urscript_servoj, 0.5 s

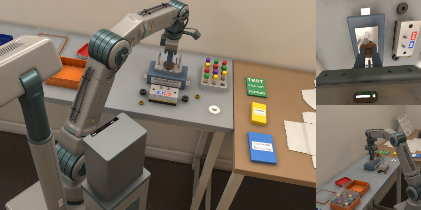R joints 83 23 -2 76 1 81 61, 116 -531 101, 0 1 -100, -56 83 1, 15. Torso joints 307. Base. Camera -530 353 931, 43 -56 -70, -73 -67 9
servoj([1.4423, 0.4018, -0.0332, 1.3258, 0.0098, 1.4200, 1.0671])
rq_move(221)
set_torso([0.307])
set_base([0.000, 0.000, 0.0000])

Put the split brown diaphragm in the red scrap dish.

servoj([1.4311, 0.4040, 0.0270, 1.0472, -0.0150, 1.6955, 1.0554])
rq_move(230)
